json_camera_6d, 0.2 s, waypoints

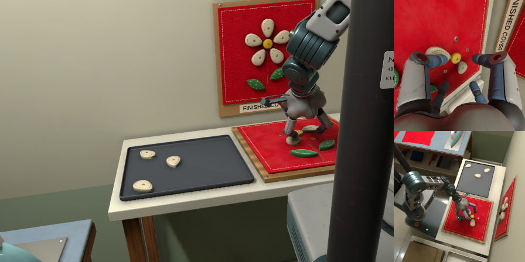R 314 -30 926, 29 46 84, 66 -73 18, 79, tips 0 -48 157, 50 0 157, 0 50 158, -50 0 157. Camera 409, -8 -92 -38
{"arm": {"position": [0.314, -0.030, 0.926], "rotation": [-0.696, -0.497, 0.519, 0.655, -0.735, 0.175], "gripper": 0.079, "thumb": [0.000, -0.048, 0.157], "index": [0.050, 0.000, 0.157], "middle": [0.000, 0.050, 0.158], "ring": [-0.050, 0.000, 0.157]}}

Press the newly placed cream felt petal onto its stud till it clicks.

{"arm": {"position": [0.302, -0.036, 0.918], "rotation": [-0.712, -0.476, 0.516, 0.636, -0.748, 0.187], "gripper": 0.118, "thumb": [0.000, -0.085, 0.155], "index": [0.052, 0.000, 0.158], "middle": [0.000, 0.052, 0.158], "ring": [-0.051, 0.000, 0.157]}}
